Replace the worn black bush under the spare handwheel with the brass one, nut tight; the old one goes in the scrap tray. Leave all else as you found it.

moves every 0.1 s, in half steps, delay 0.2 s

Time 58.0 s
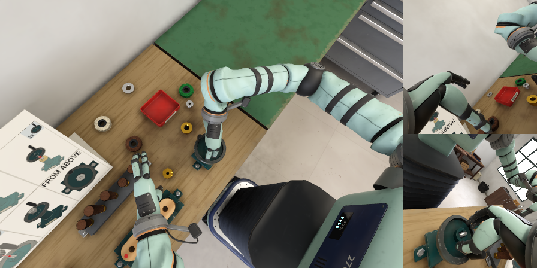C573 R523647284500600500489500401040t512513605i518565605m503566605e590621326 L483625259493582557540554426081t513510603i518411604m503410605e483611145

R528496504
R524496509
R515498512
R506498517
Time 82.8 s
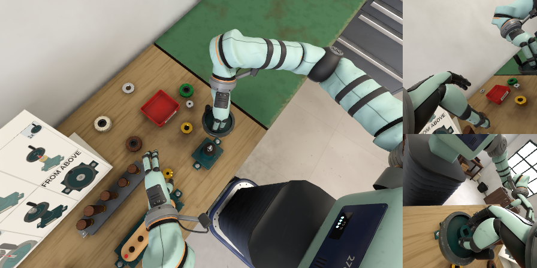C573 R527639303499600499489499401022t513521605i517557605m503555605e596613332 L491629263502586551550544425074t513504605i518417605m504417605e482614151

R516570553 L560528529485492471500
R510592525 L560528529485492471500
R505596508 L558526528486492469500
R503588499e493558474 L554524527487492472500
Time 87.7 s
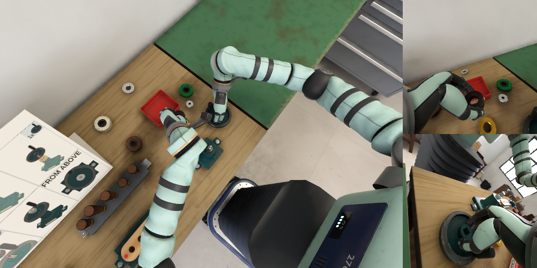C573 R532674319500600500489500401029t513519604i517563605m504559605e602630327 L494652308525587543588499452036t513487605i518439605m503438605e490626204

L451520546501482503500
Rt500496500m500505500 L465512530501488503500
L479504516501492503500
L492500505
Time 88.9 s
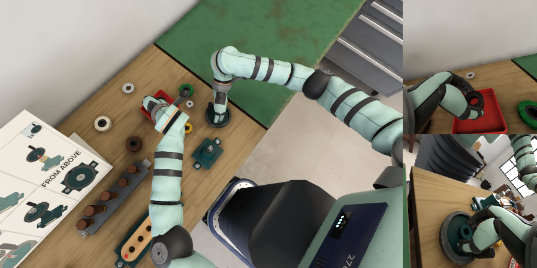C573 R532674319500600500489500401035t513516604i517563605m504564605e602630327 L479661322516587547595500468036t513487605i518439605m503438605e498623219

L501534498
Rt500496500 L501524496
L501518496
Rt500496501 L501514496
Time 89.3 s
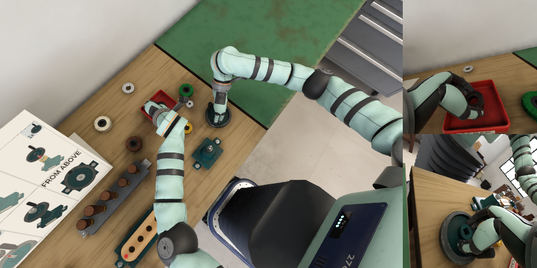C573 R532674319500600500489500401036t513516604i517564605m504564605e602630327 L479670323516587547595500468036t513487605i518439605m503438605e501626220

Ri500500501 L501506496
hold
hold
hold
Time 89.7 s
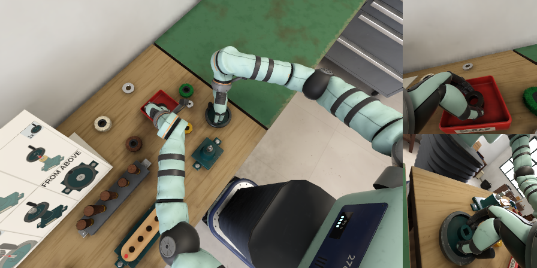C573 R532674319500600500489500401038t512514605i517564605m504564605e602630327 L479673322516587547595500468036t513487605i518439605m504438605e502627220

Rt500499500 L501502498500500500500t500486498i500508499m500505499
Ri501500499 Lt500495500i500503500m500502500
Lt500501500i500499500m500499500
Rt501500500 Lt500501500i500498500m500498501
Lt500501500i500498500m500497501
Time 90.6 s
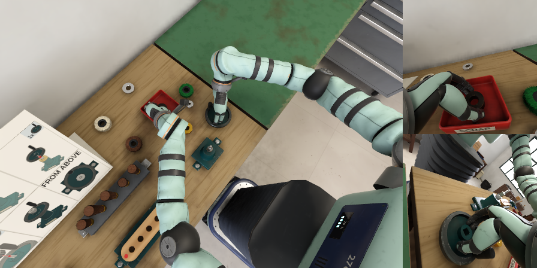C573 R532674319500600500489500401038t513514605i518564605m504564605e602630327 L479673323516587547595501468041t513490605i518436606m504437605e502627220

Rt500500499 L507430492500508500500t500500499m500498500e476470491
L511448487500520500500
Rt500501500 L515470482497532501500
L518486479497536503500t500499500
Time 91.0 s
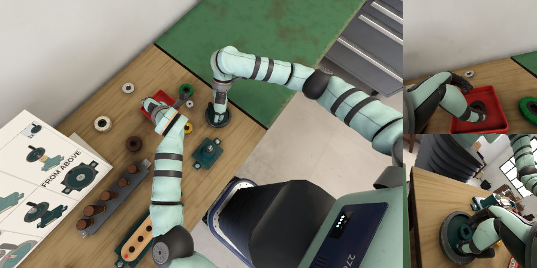C573 R532674319500600500489500401038t513514605i517564606m504564605e602629327 L480661322517587547594501465052t513493605i518430606m504429605e498623218

Ri501500499 L519494477497536503500
L521496478497538501500
L520496480499538502500
Rt499500500i500501500 L520496480499536502500
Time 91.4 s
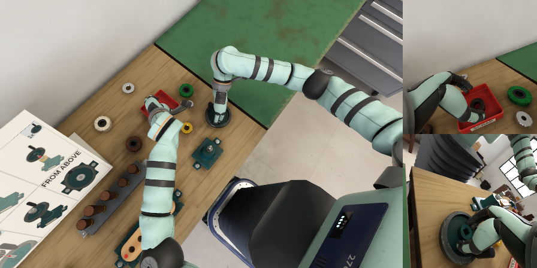C573 R532674319500600499489499401037t513514604i517564605m504564605e602630327 L484658318526588540582502443050t513492604i518429606m504429605e493622212

L520498480497536501500
L520498480497538501500
L520498480497538501500
L520502480497536501500
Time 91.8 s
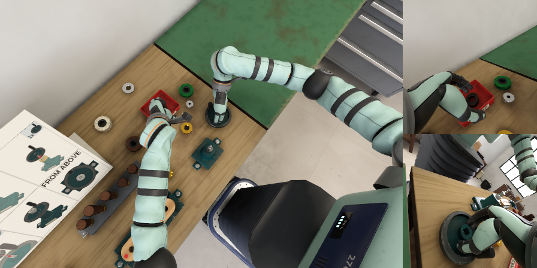C573 R532674319500600500489500401037t513514604i518564605m504564605e602630327 L488658314534589530563502422050t513492604i518429606m504429605e490621208

L520504480497536503500
L520506480497536503500
L520508480499536502500
Rt499500500 L522510481499536502500
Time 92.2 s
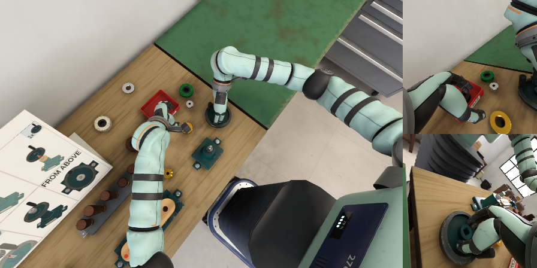C573 R532674319500600500489500401037t513514604i518564605m504564605e602630327 L493659309539590518539501408050t513492604i518429606m504429605e489621206

L520510482497534501500
L513506488497522501500
hold
hold
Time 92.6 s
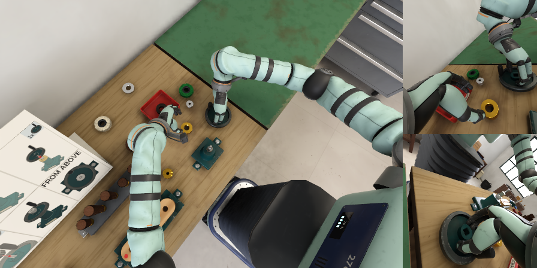C573 R532674319500600500489500401037t513514604i518564605m504564605e602630327 L497661305541591506513501401050t513492604i518429606m504429605e490623206

Rt498500500
L501500498t500503500i500497500m500498500
L507516498t500504500m500497500
L514532497500498500500i500497500
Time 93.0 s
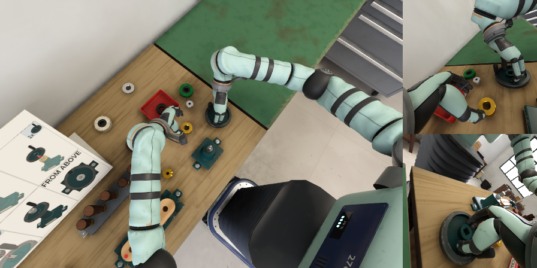C573 R532674319500600500489500401037t513515604i518564605m504564605e602630327 L498662305541591504510500400050t513492604i518429606m504429605e490623207

L516540497
L518540498
L518534498
L513524499
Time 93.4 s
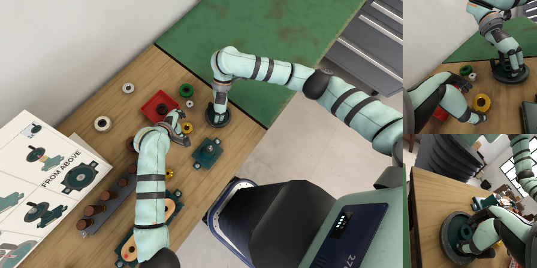C573 R532674319500600500489500401037t513515604i518564605m504564605e602630327 L500669305541591504511500401056t513495604i518426606m504426605e492626207

L507514498
L503502499
hold
hold
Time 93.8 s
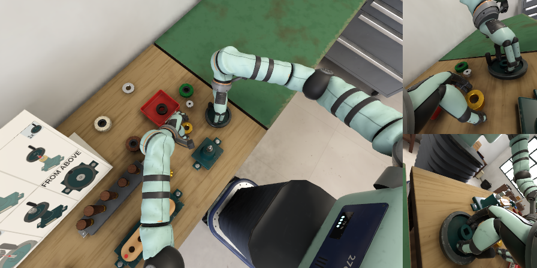C573 R532674319500600500489500401037t513515604i518564605m504564605e602630327 L503674305540591505511500401057t513495604i518426606m504426605e494630207

L503500499498500499500t500494500i500504500m500505500
Rt498500501 L503500499497502501500
Li500504500
Lt500495500i500504500m499505500
Lt500496500i500505500m499505500
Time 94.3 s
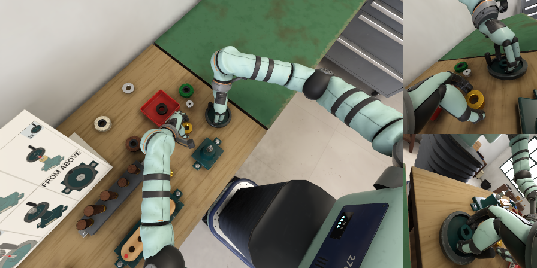C573 R532674319500600500489500401037t513515605i518564605m504564605e602630327 L503674305540592504510500400049t513491604i518429606m504429605e494629207

Lt500496500
Rt499499499 Lt500496500i500505500m500505500
Lt500501500i500505500m500505500
Li500503500
Li500500499m500505500
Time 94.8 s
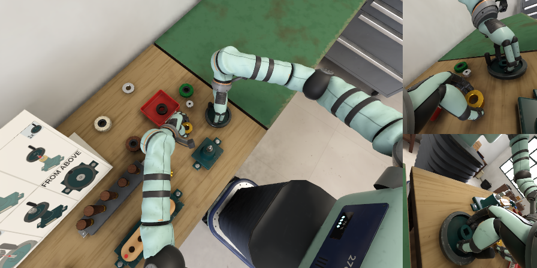C573 R532674319500600500489500401037t512515605i518564605m504564605e602630327 L503674305540592504510500400040t513487604i518435606m504432605e494629207

Lm500505500
hold
Lm500505500
L501496496t500495500i500502500m500501500
L501478496t500489499i500506500m500503500
L501454498t501485498i499508499m500503499
L504426495500496500500t501490499i500505500e476462495
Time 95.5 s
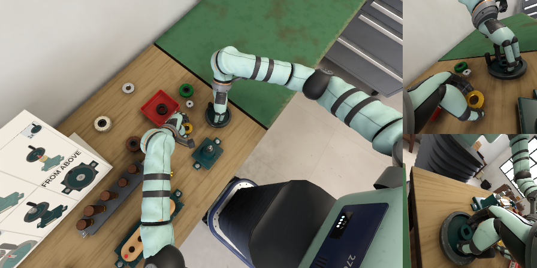C573 R532674319500600500489500401037t513514604i518564605m504564605e602630327 L503674305540592503510499400040t513489604i518436605m504437605e494629207

L507408492500494500500t500492499i500504500m500508498e469452491
L512400485501490498500t500490498i500506499m500509498
L517398478501484498500t500489498i500507499
L524400470500478500500t500486497i499507498m500509497
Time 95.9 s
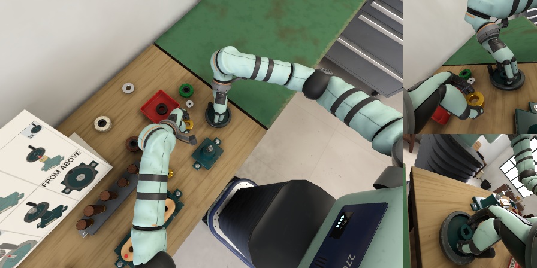C573 R532674319500600500489500401037t513514604i518564605m504564605e602630327 L503660304540592504512499401034t513484604i518440605m504435606e489622205

L530410464498474499500t500484497i499508498
L534436459499470497500
Rt499500501 L536462456500466500500
L539484453500464500500
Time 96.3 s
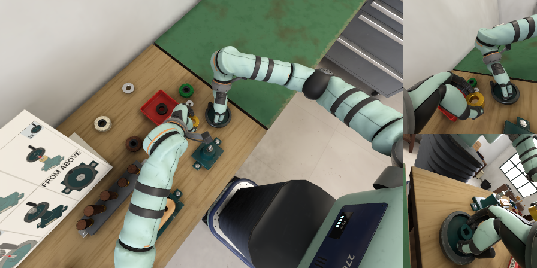C573 R532674319500600500489500401037t513514604i518564605m504564605e602630327 L508640299538592511528500404033t513485604i517441605m503437605e482611199

L539498453498464499500
L538508455498464499500
Rt499500500 L535516458500466500500
L527526467500476500500
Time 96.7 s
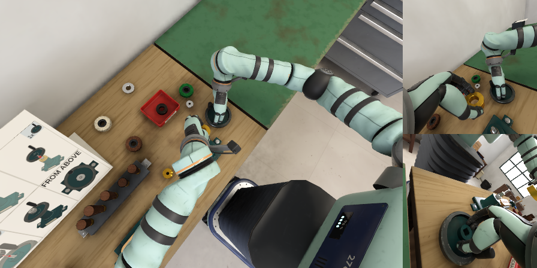C573 R532673319500600500489500401037t513514605i518564605m504564605e602630327 L516636289534592521553500415033t513485604i517441605m503437605e480606194

L518532479500486500500
L511524489500492500500
Rt499500499
L501498498498500499500
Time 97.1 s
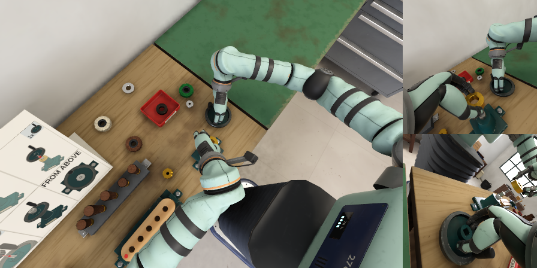C573 R532673319500600500489500401037t513515605i518564605m504564605e602630327 L522641283530591527568500427033t513485604i517441605m503437605e480609193

hold
hold
R501498496t500502500i500498500m500498500 L500510500
Rt500504500i500496500m500496500 L499524502502500501500
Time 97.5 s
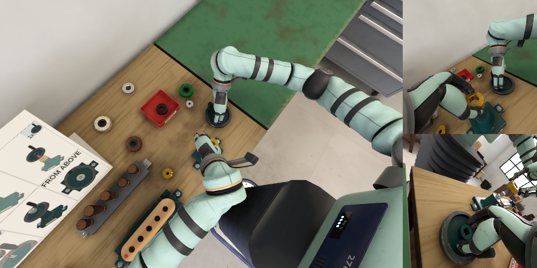C573 R532674319500600500489500401037t513515604i518564605m504564605e602630327 L522643282530592527569499428033t513485604i517441605m503437605e480610194

Rm500496500 L500526500
Rt500504500i500496500m500496500 L501522498
Rt500504500i500496500m500496500 L501522498
Rt500504500m500496500 L501522498
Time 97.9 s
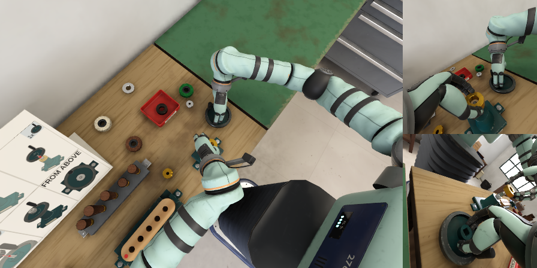C573 R532674319500600500489500401033t513516604i518561605m504561605e602630327 L522647283529591528569500428033t513485604i517441605m503437605e481613193

Rt500504500i500501500m500496500 L501522498
Rt500504500m500496500 L500522500
Rt500501500i499500500m500501500 L500524500t499483496i500506498m501507498
Rt501507498i500495499m500499499 L500522500
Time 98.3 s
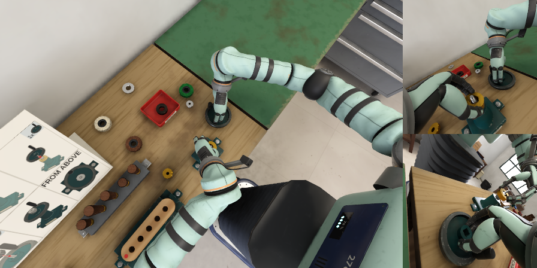C573 R532674319500600500489500401027t512518604i518559605m504557605e602630327 L522652282530591528569500427033t513485605i517442605m503437605e482617192

Rt501513497i500491499m500497499 L500512500
Rt501516496i500490498m500495498
hold
Rt502516496i499491498m500495499
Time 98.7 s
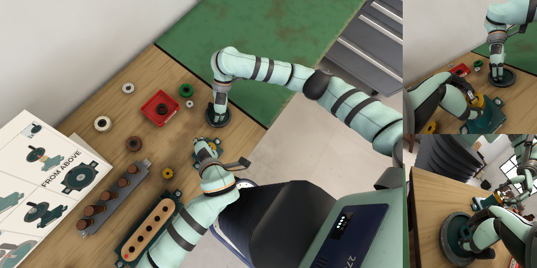C573 R532674319500600500489500401025t513520604i518558605m504556605e602630327 L522656282529591529569501428034t512486604i518442604m503438605e483620191

Rt502519495i499489497m500494498 Lt500486498i499504500m500505499
Rt503525491i499485495m500492497 L502510501498502499500t500495500i500501500m500502500
Rt503526491i499484495 Lt500501500i500499500m500499500
Rt503527491i499483495m501491497 Lt500501500i500498500m500498500
R500494500 L502508501t500501500i500497501m500497500
R500476500i500483494 L502508501498500499500t500501500i500496501m500497500
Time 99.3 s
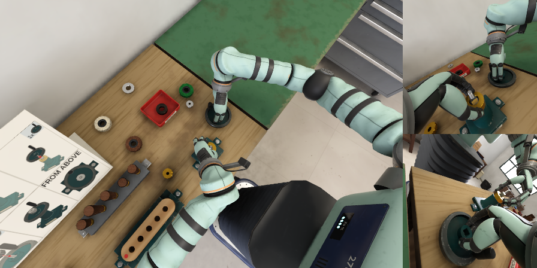C573 R532674319500600500489500401023t512521604i518557605m503555605e602630327 L521656282529591529568501427035t512488605i518443603m503438605e483620191

R501452498 L501504498t500504500i500489502m500494500
R501422498 L496488492t500510499i499479502m500490500
R501396498 L490466486t500509500i499475502
R500386494 L484444481t500504500i499488500m500494500
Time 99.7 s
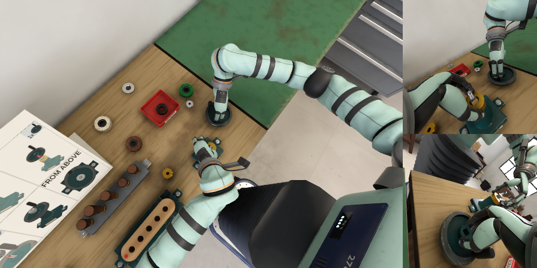C573 R532669319500600500489500401023t513521604i518557605m504555605e603628328 L521656283529591529568501427040t513491605i519443603m503434605e483620191

R498388482 L478434475501500503500i500499500
R489406455498502499500 L461434462505502508500
R481430427498506499500 L445438454511506517500i500503500
R474462405500506500500 L432448447515508523500
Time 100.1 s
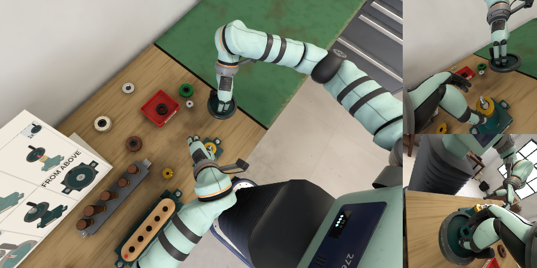C573 R532647318499600500489500401023t512521604i519557605m504555605e602615333 L517646279529591529569501427062t512498604i518422605m503425605e480613187

R471486395500506500500 L425458444518510526500i500501500
R472496393500508500500 L421462443519510529500
R475500401500506500500 L423462443519510529500
R482512427498504499500 L425464444519510529500e521462397
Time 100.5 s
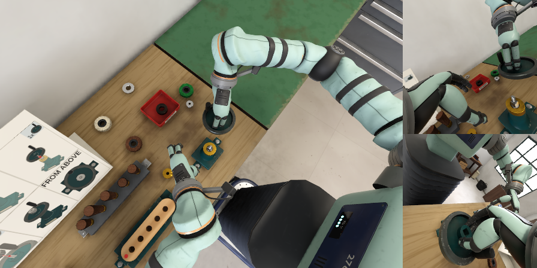C573 R526639299500600500484500401023t512521604i519557605m504555605e596613332 L503635269516591537563520425060t512497604i518424605m503425605e477605168

R491524456497504501500 L426466447517510528500
R499526480 L436468455516508525500
R502522494e500526489 L448472463514506520500
R504518500 L463480473510504514500
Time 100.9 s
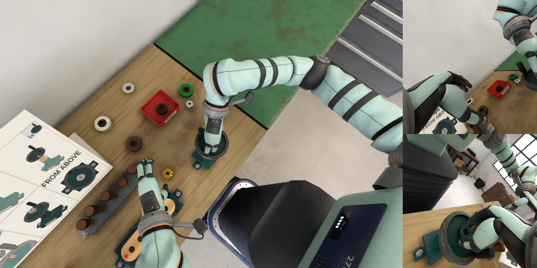C573 R522642283501600500480500402023t512521604i519557605m504555605e590617327 L485627257500587549550543425060t512497604i518425605m503425605e481597145

R502516501 L477488483507502509500
R502516501 L491494490
R504514500
R504514500 L504496501500500500500
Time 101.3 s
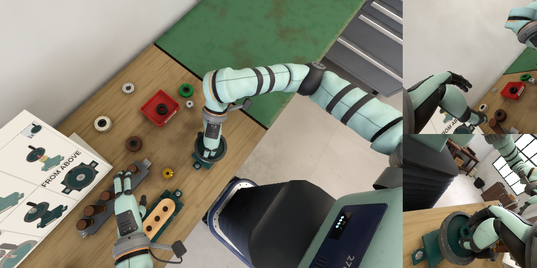C573 R522648282500600499480500402023t512521604i519557605m504555605e591622326 L475623251492582556541554427060t512497604i518425605m503425605e486593135

R502514501 L504496501
R502506501
hold
hold
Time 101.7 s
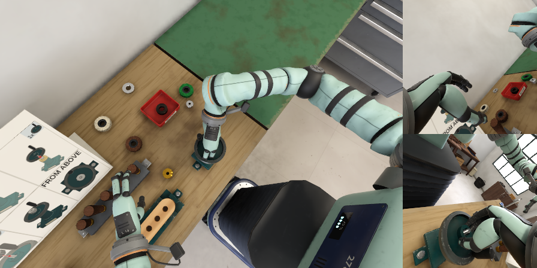C573 R522652282500600499480499402022t513521604i519557605m504555605e592624325 L475623251492582557541555427060t512497604i518425605m503425605e486593135

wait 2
L503498503
hold
L504496501
hold
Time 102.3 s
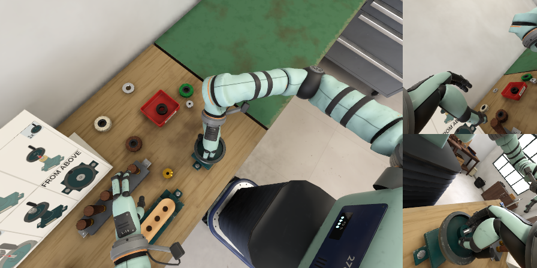C573 R522652282500600500480500402022t513521604i519557605m504555605e592624325 L475623251492582557541555427060t512497604i518425605m503425605e486593135

hold
R502498501t503520494i498486496m500493497
Rt501507498i499495499m500497499
Rt500499500i500501500m500501500
Ri501501500m500501500
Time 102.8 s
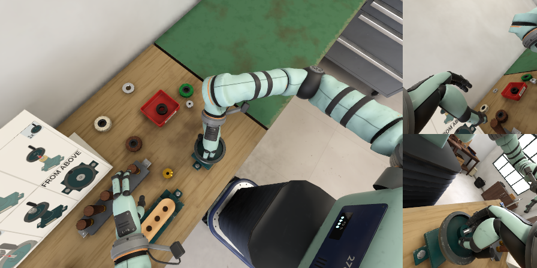C573 R522652282500600500480500402023t513521604i519557605m504555605e592624325 L475623251492582557541555427060t512497604i518425605m503425605e486593135

Rt500499500i501502500m500502500
R503494499t500498500i500502500m500502500
R504478500t500494500i500505500m500507500
R504458500t499489500i499510500m500511500
R503444499t500488500i499512500m500514500
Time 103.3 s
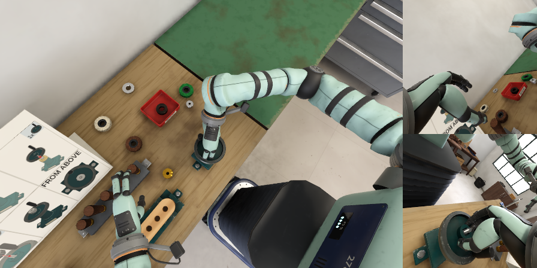C573 R522652282500600500480500402028t513519605i519560605m504558605e591624325 L475623251492582557541555427060t512497604i518425605m503425605e486593135

R500438504i499508500
R494440521500502500500t500496500m500505500
R486450544500504500500
R478468571500506500500
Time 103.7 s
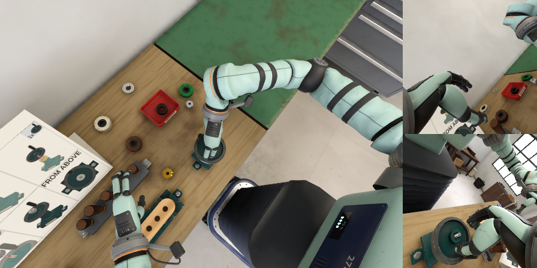C573 R521642283500600500480500402052t513507605i518572606m504571605e590617327 L475623251492582557541555427060t512497604i518425605m503425605e486593135

R472486588500508500500
R469494595500510500500
R470496598502510501500
R468496597502510501500
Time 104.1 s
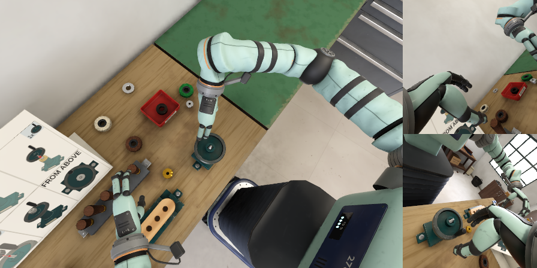C573 R516635297500600499476499403054t513506605i518572606m504572605e588610328 L475623251492582557541555427060t512497604i518425605m503425605e486593135

R469502595502512501500
R472524586502516501500
R478550571504520501500
R488570544504524501500
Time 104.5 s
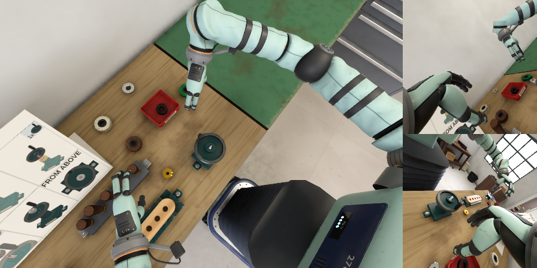C573 R509635318501600498468499405054t513506605i518572606m504572605e583604326 L475623251492582557541555427060t512497604i518425605m503425605e486593135

R497582518504526501500
R502584505502524501500
R504578501502522501500
R503562499502518501500
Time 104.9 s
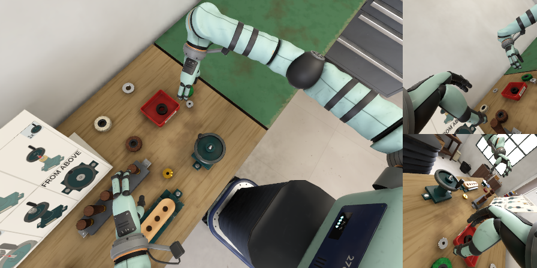C573 R505649328501600499453499412054t513506605i518572606m504572605e580609323 L475623251492582557541555427060t512497604i518425605m503425605e486593135

R503542497502512501500
R503520497
R503504499
hold
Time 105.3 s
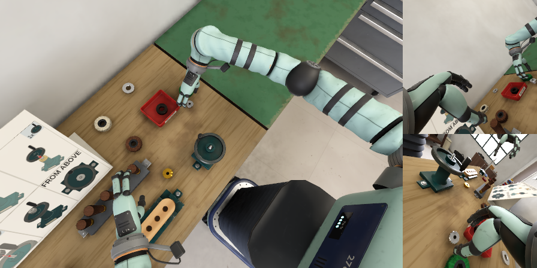C573 R505663329501600500442500419054t513506605i518572606m504572605e584617323 L475623251492582557541555427060t512497604i518425605m503425605e486593135

hold
R505512498499502502500t500503500i500498500m500497500
R506528496t500505500i500496500m500495500
R505532498i500496500m500495500
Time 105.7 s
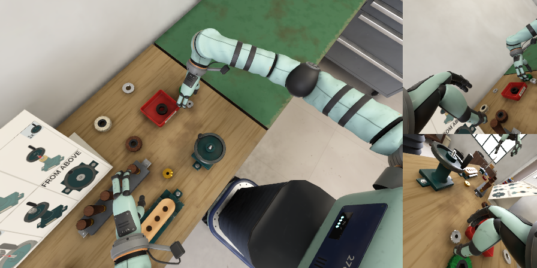C573 R505664329501600500441500419054t513506605i518572606m504572605e584618323 L475623251492582557541555427060t512497604i518425605m503425605e486593135

R503530499t500504500i500496500m500495500
R503526499t500504500i500495500m500495500
R503518497t500504500i500495500m500495500
R505508498t500504500i500495500m500494500
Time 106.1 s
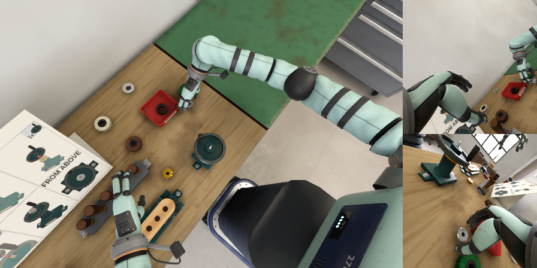C573 R505671328500600499440500420045t513510605i518568606m504567606e584621321 L475623251492582557541555427060t512497604i518425605m503425605e486593135

R504500500t500504500i500494500m500494500
Rt500504500i500494500m500494500
Rt500504500i500494500m500494500
Rt500505500i500494500m500494500
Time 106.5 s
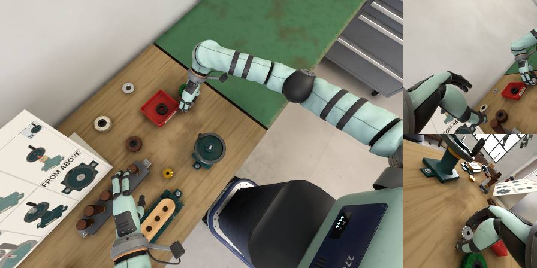C573 R505674328500600499440500420034t513515605i518562606m504560606e583622320 L475623251492582557541555427060t512497604i518425605m503425605e486593135

Rt500505500i500494500m500494500
Rt500503500i500494500m500499500
Rt500504499i500497499m500498499
Rt500510498i500495498m500497498
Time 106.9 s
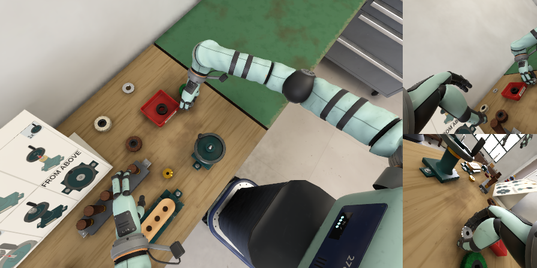C573 R505674328500600500440500420024t513519605i518555606m504554606e583622320 L475623251492582557541555427060t512497604i518425605m503425605e486593135

R504494500t501514496i499493497m500495497
R503478499500496500500t501511497i499494498m500496498
R503456499500490500500
R503430499500484500500m500496499
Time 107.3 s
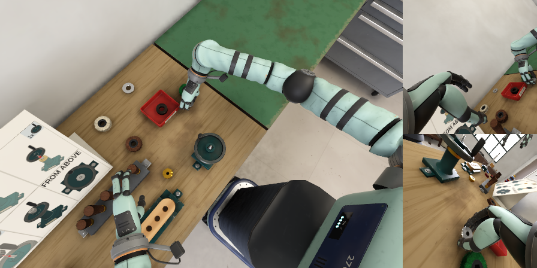C573 R505674328500600500440500420022t513520605i518554605m504554605e583622320 L475623251492582557541555427060t512497604i518425605m503425605e486593135

R504408500500478500500
R504398500500474500500t500511498i500493498
R505394498500474500500t500513497m500495498
R507394488500472500500t501514497i500492498
